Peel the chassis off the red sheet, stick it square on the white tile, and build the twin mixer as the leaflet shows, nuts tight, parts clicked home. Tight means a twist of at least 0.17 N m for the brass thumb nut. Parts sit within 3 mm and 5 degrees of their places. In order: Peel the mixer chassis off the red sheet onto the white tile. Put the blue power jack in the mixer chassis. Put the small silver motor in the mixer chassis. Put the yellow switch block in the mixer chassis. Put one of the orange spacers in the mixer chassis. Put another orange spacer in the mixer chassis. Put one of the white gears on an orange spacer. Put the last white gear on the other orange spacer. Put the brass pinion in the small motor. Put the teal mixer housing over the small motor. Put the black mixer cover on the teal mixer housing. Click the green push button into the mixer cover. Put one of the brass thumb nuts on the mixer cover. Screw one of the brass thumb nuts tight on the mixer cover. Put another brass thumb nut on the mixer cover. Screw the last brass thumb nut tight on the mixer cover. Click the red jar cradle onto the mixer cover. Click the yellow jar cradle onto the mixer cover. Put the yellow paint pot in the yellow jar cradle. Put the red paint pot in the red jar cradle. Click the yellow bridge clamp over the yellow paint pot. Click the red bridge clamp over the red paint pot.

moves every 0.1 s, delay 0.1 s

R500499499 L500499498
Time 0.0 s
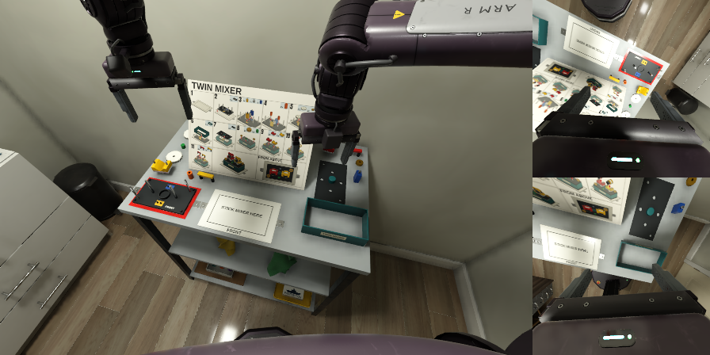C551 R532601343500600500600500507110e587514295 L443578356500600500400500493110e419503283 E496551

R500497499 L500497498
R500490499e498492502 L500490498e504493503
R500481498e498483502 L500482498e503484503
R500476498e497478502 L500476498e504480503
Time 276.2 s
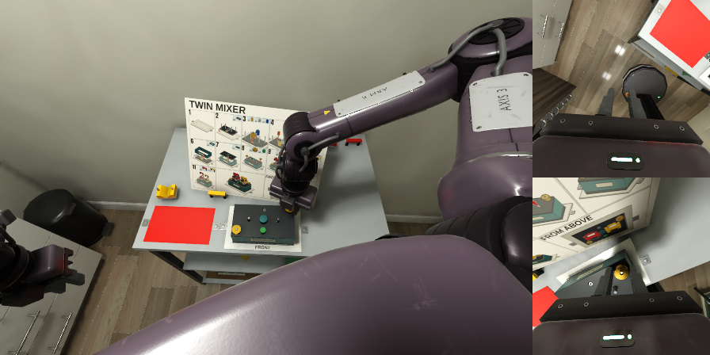C557 R517653321500600500590500456030e580545327 L402626268500600500592500540024e372541204 E476557

hold
hold
hold
hold
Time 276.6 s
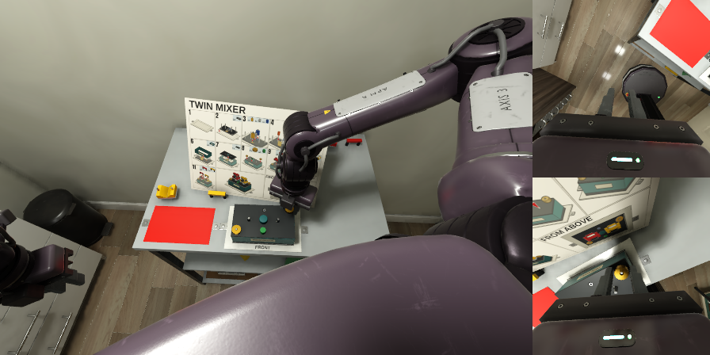C557 R517653322500600500590500456030e581545326 L402626268500600500592500540024e372541204 E476557

R501500499500500500495
hold
hold
R500500499500501500500
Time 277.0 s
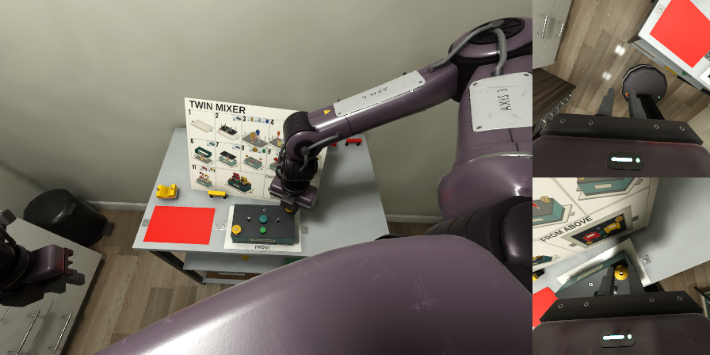C557 R517653322500600500590500456023e580545327 L402626268500600500592500540024e372541204 E476557

R500501499500508500495
R500502499501517500500
R500503499501533500500
R500502499500547500500
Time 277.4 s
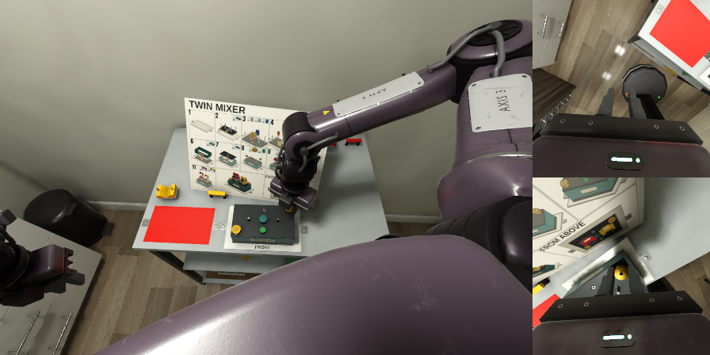C557 R517653322500600500580500439023e580546327 L402626268500600500592500540024e372541204 E476557

R501502500500553501500
R501502500500554501505e502506499 Le500499503
R501502500500554500500
R500502500501554500500
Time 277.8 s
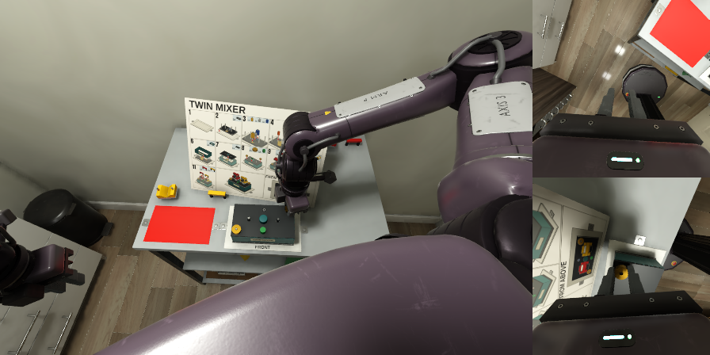C557 R517653322500600500513500401022e582549326 L402626268500600500592500540024e372541204 E476557

R500502500501554500500
R500502500500554500500
R500502500501554500500e502506500
R501502500501554500500
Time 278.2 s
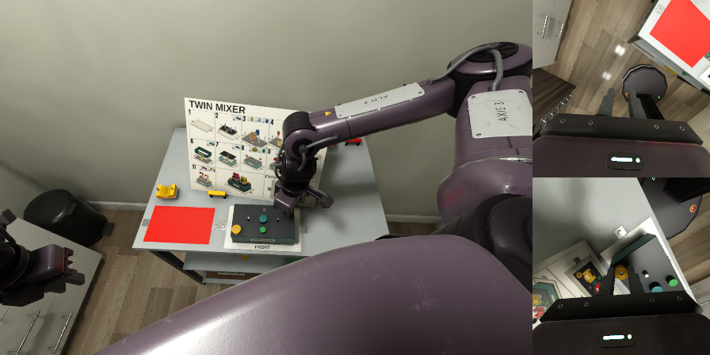C557 R517653321500600500436500423022e583552325 L402626268500600500592500540024e372541204 E476557

R501502500500554500500
R501502500501554500500e500504500
R501503500501554500500
R501503500500554500500
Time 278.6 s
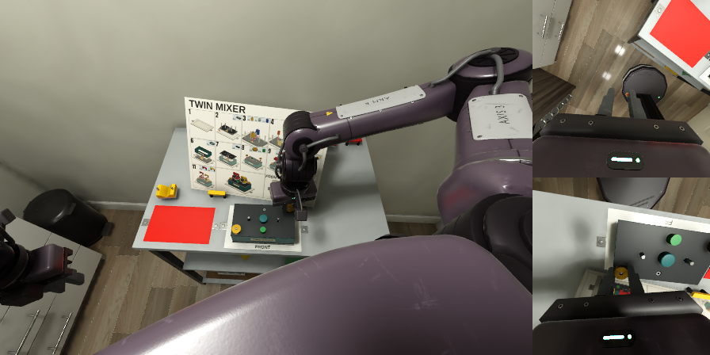C557 R517653321500600500400500493022e584554325 L402625268500600500592500540024e372541204 E476557

R501503500500554500500
R501503500500554500500
R501503500500554500500e499505499
R501503500500554500500
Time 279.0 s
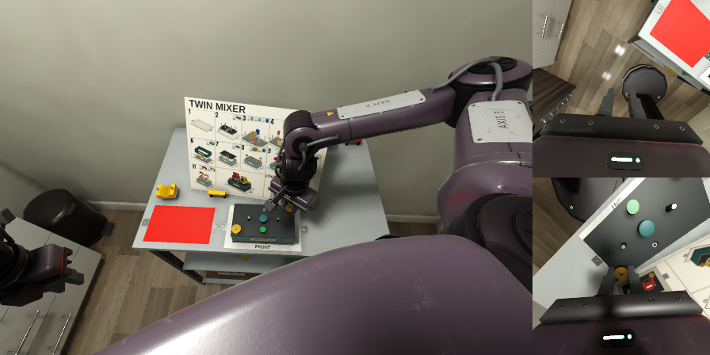C557 R517653322500600500426500568022e585557324 L402625268500600500592500540024e372541204 E476557

R501503500500554500500
R501503500500555500500
R501503500500554500500e499503500
R501503500500554500500
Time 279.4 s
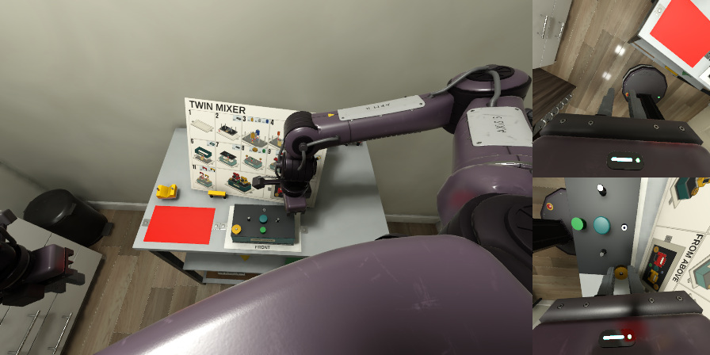C557 R517654322500600500499500600022e586559323 L402626268500600500592500540024e372541204 E476557

R501503500500554500500
R501503500500554500500
R501503500500554500500
R501503500500551500500e499505499
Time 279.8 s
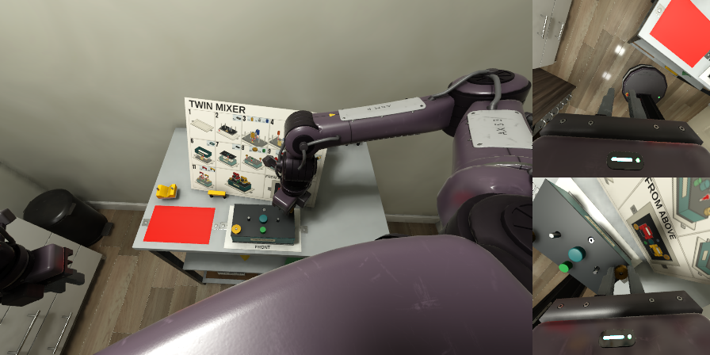C557 R517653322500600500572500570022e587561323 L402626268500600500592500540024e372541204 E476557

R501503500500532500500
hold
hold
hold
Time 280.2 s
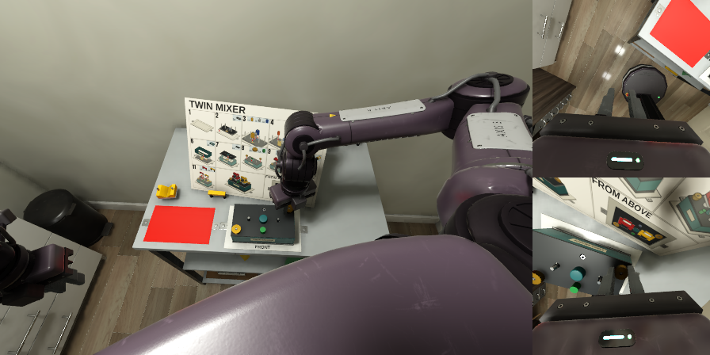C557 R517653322500600500593500538022e587562322 L402626268500600500592500540024e372541204 E476557

R501503499500501500510
R501503499500501500508
hold
hold
R501499499500487500500
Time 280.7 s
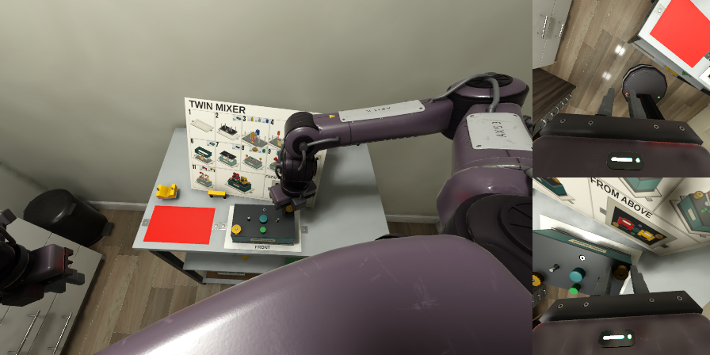C557 R517654322500600500593500537032e587562322 L402626268500600500592500540024e372541204 E476557

R501499499500465500500
R501499499500451500500e497495503
R501499499500446500500
R500499500500446500500
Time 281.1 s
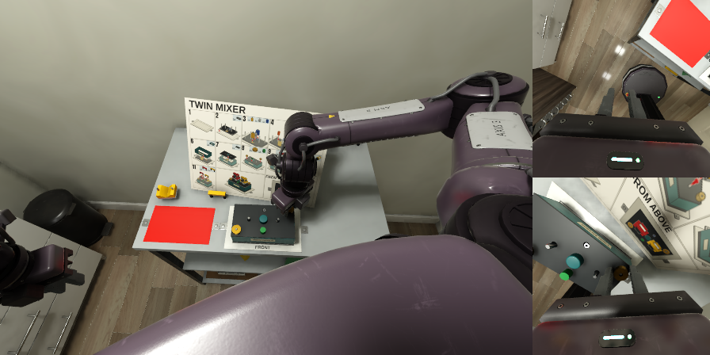C557 R517654321500600500568500574030e587561322 L402626268500600500592500540024e372541204 E476557

R501499499500446500500
R501499499501446501500e497492502
R501499499500446501500
R501499500500445500500
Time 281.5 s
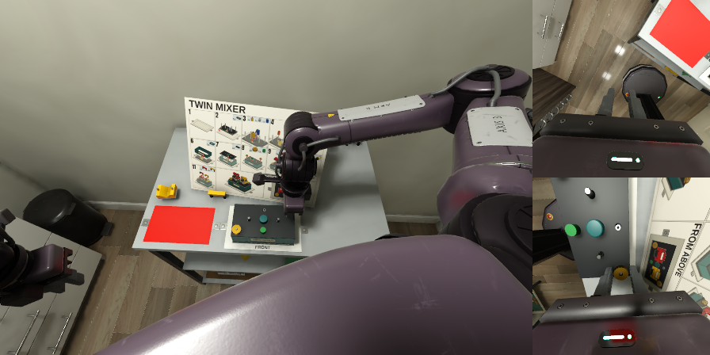C557 R517654321500600500491500600030e586558323 L402626268500600500592500540024e372541203 E476557

R501500500500445500500
R500500499500446500500
R501499499500446500500e496493503
R501499499500445500500
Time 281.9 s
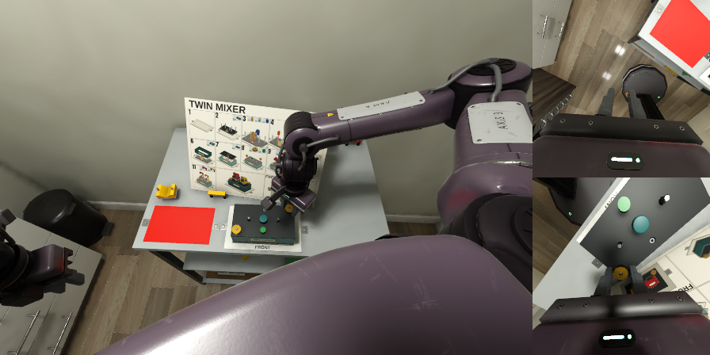C557 R517654321500600500421500561030e585557324 L402626268500600500592500540024e372541204 E476557

R500499499500445501500
R501499499500446501500
R501499500501446500500
R501499499500446500500e495493503
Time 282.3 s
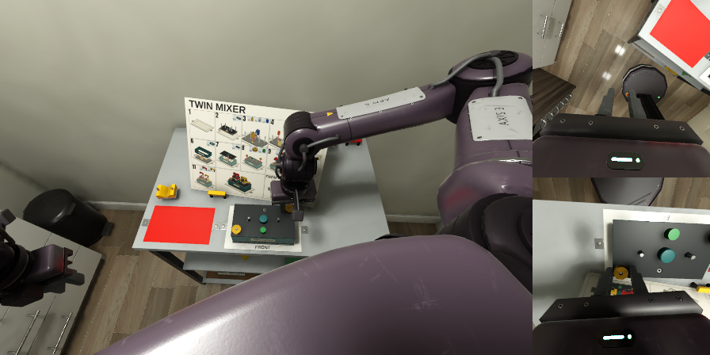C557 R517653321500600500402500482030e585554324 L402626268500600500592500540024e372541204 E476557

R501499499500446500500
R500499499500446501500
R501499499500445500500e496494502
R501500499500445500500
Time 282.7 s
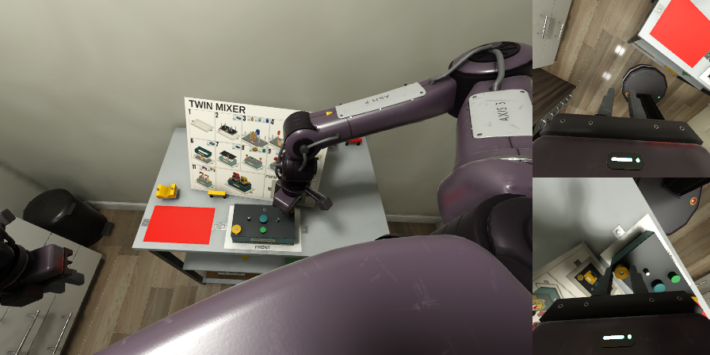C557 R517653321500600500447500415030e584552325 L402626268500600500592500540024e372541204 E476557

R500499500500446500500
R501499499500446500500e495492501
R501499499500445500500
R501500499500445500500
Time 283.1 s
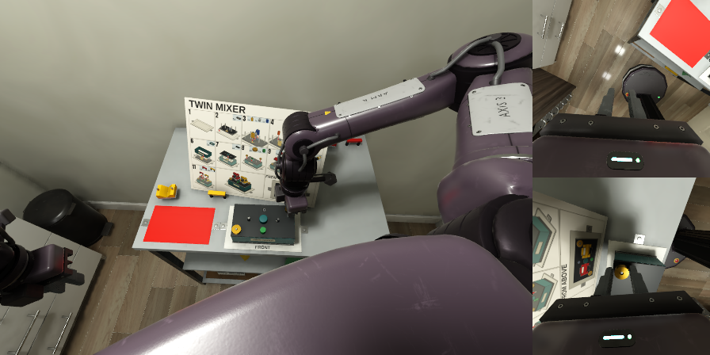C557 R517653321500600500527500404030e582549326 L402626268500600500592500540024e372541204 E476557

R501499499500446500500
R501499500500459500500e495492502
R501500500500480500500
hold
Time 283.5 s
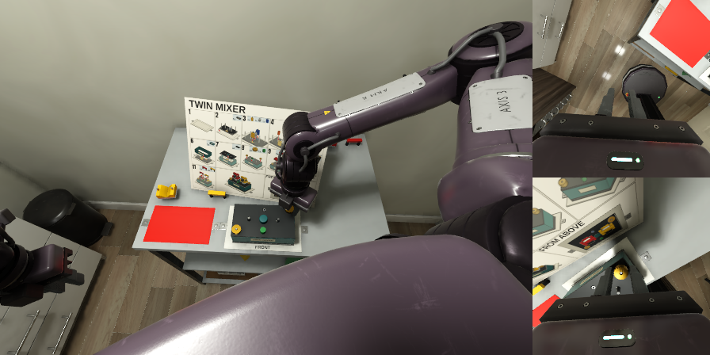C557 R517653321500600500586500449030e581546326 L402626268500600500592500540024e372541204 E476557

hold
R500499499500500500495
hold
hold
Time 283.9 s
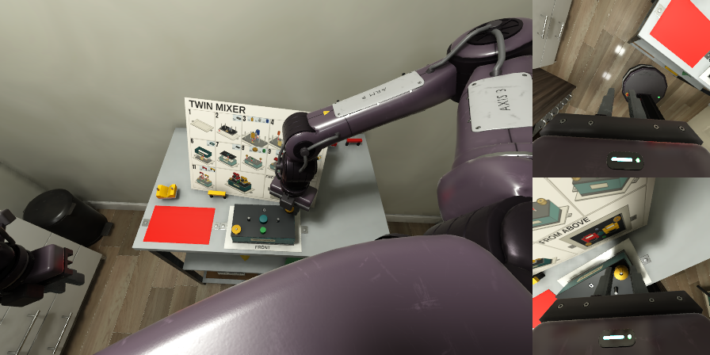C557 R517653321500600500588500453030e580545327 L402626268500600500592500540024e372541204 E476557

hold
R501499500500501500495
hold
R501499500500500501495
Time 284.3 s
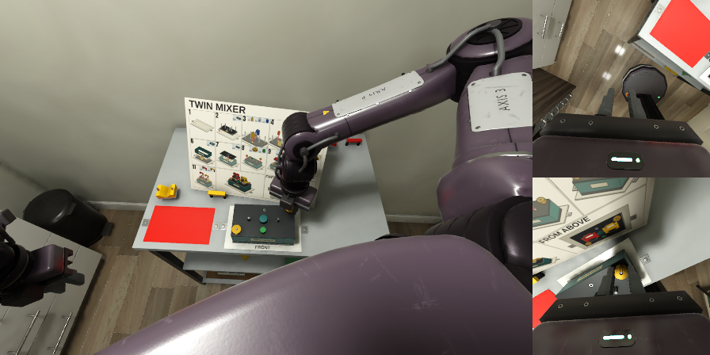C557 R517653321501600500588500453023e580545327 L402626268500600500592500540024e372541204 E476557

hold
R501500499500504500500
R501502499500512500500
R501502500500525500500
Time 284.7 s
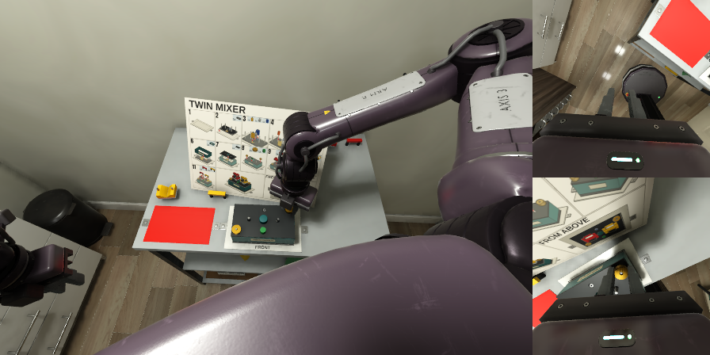C557 R517653321500600500587500450022e581546327 L402626268500600500592500540024e372541204 E476557

R501502500500541500500
R501502500500551500500
R500503500501554500500
R500503500501555500500e499507500
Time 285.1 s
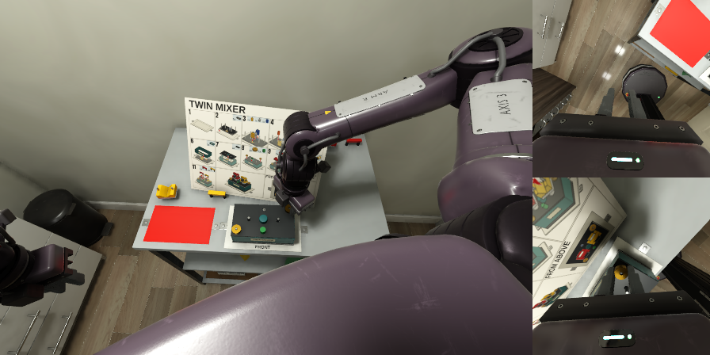C557 R517653322500600500548500412022e582548326 L402626268500600500592500540024e372541204 E476557

R500503500500555500500
R500503500500554500500
R500503500501554500500
R500503500501554500500e502506500
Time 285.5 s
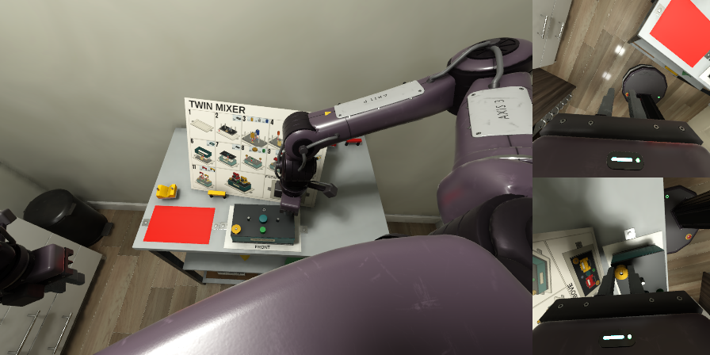C557 R517653322500600500468500405022e583551326 L402626268500600500592500540024e372541204 E476557

R500503500501554500500
R501503500501555500500
R501503501501555500500e502506499
R501503501501554500500
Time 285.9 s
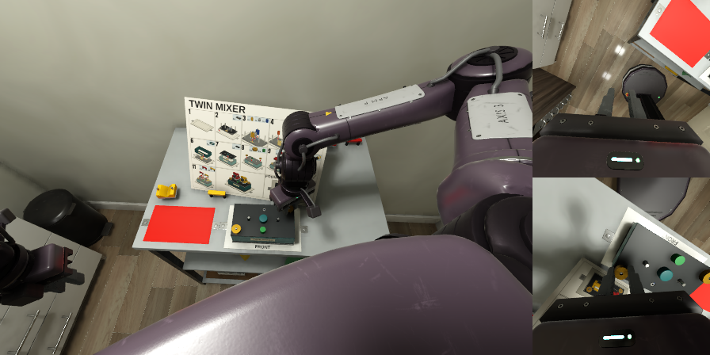C557 R517653322501600500409501459022e584554325 L402626268500600500592500540024e372541204 E476557

R501503501501554500500
R501503501501555500500e499505500
R501503501501555500500
R501503501501554500500
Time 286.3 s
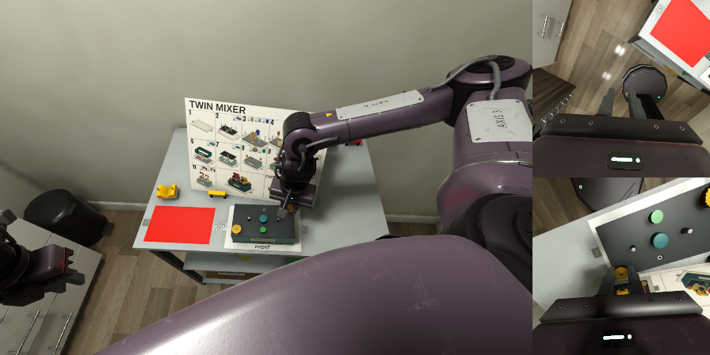C557 R517653322501600500408501538022e585556325 L402626268500600500592500540024e372541204 E476557

R501503500500554500500
R501503500500555500500
R501503500501555500500e501505499
R501503500501555500500
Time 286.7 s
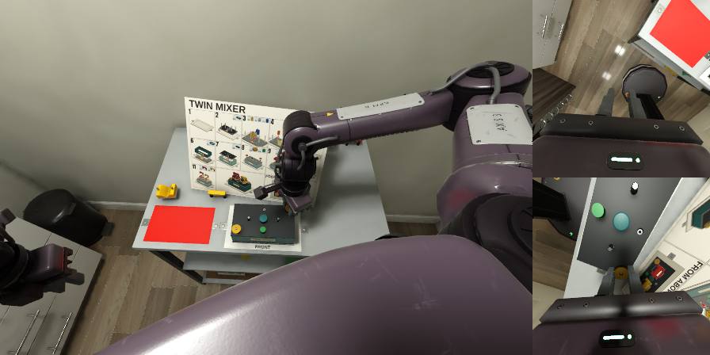C557 R517653322501600500465501594022e585559324 L402626268500600500592500540024e372541204 E476557

R501503500500555500500
R501503500500554500500e500505499
R501503500500554500500
R501503500500554500500
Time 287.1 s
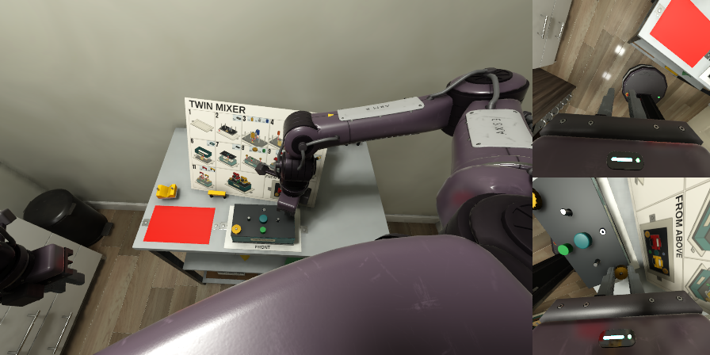C557 R517654322500600500545500589022e586561323 L402626268500600500592500540024e372541204 E476557

R501503500500555500500e500505499
R501503499500543500500
R501503499500520500500
hold
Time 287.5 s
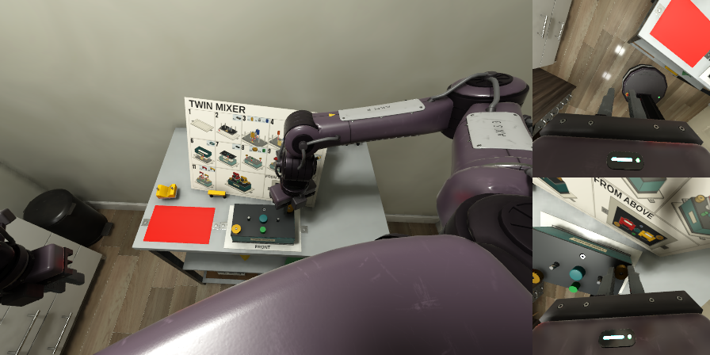C557 R517653322500600500594500535022e587562322 L402626268500600500592500540024e372541204 E476557

R501503499500501500500
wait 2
R501503499500500500510
R501503499500500500508
hold
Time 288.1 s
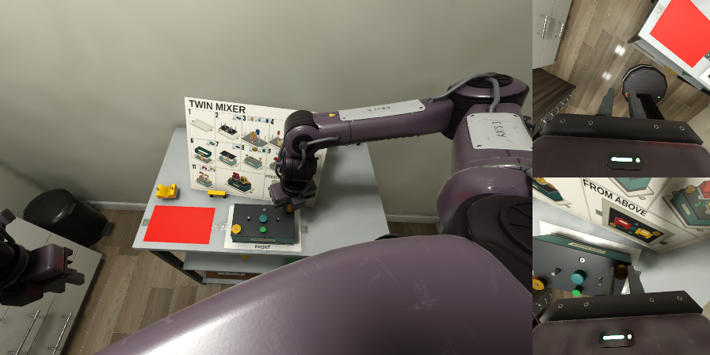C557 R517653322500600500595500530022e587562322 L402626268500600500592500540024e372541204 E476557

hold
R501501499
hold
R501499498501488500500
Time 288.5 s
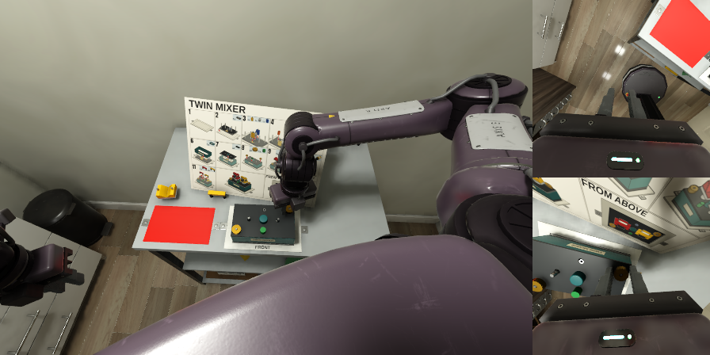C557 R517654321500600499595500530030e587562322 L402626268500600500592500540024e372541203 E476557

R501499499500466500500
R500499499500450500500e497495503
R500500500500446500500
R501500499500446500500
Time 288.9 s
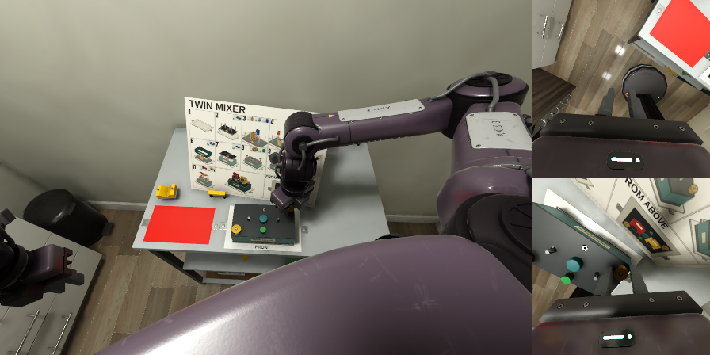C557 R517654321500600500573500569030e586561322 L402625268500600500592500540024e372541204 E476557

R501499499500445500500
R501499499500445500500e497493503
R501499499500446500500
R501499499500446500500
